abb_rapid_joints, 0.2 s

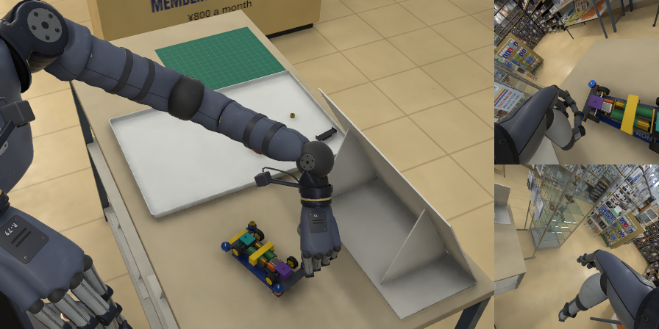R joints 112 52 -75 118 84 -97 65, 473 -189 468, 0 0 -100, 100 0 0, 96, tips 15 -12 123, 21 106 124, 4 106 125, -13 107 122, -28 104 102. L joints 40 36 -35 66 77 -67 -57, 605 264 44, 0 0 -100, -48 88 0, 1, tips 20 -35 106, 19 -58 109, 6 -45 64, -10 -42 57, -22 -41 52. Torso joints 735. Base. Camera 789 -417 1010, -30 65 -70, 91 42 0
T_ROB_R: MoveAbsJ [112.3,52.0,-74.9,118.1,83.6,-97.3,64.6], vmax, fine, tool0;
T_ROB_R: g_MoveTo 96.0;
T_ROB_R: Set_thumb [14.9,-12.1,123.1];
T_ROB_R: Set_index [21.1,105.7,124.2];
T_ROB_R: Set_middle [3.9,106.3,125.3];
T_ROB_R: Set_ring [-12.5,106.7,121.6];
T_ROB_R: Set_little [-28.1,104.4,102.2];
T_ROB_L: MoveAbsJ [40.2,35.5,-35.4,65.8,77.3,-66.8,-56.5], vmax, fine, tool0;
T_ROB_L: g_MoveTo 1.0;
T_ROB_L: Set_thumb [19.6,-35.4,106.0];
T_ROB_L: Set_index [19.1,-58.2,108.7];
T_ROB_L: Set_middle [6.0,-44.7,64.0];
T_ROB_L: Set_ring [-9.6,-42.2,57.0];
T_ROB_L: Set_little [-21.7,-41.3,51.9];
Set_torso [735.2];
Set_base [0.0,0.0,0.0];

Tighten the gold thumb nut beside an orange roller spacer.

T_ROB_R: MoveAbsJ [112.2,52.0,-74.9,118.1,83.6,-97.3,64.5], vmax, fine, tool0;
T_ROB_R: Set_thumb [14.9,-12.0,123.1];
T_ROB_L: MoveAbsJ [40.1,35.5,-35.4,65.9,77.3,-66.7,-56.5], vmax, fine, tool0;
T_ROB_L: g_MoveTo 5.4;
T_ROB_L: Set_thumb [19.5,-31.8,107.1];
T_ROB_L: Set_index [18.1,-61.8,108.7];
T_ROB_L: Set_middle [6.0,-44.7,64.6];
T_ROB_L: Set_ring [-9.4,-42.4,57.2];
T_ROB_L: Set_little [-21.2,-40.9,52.1];
Set_base [0.1,0.2,0.0];
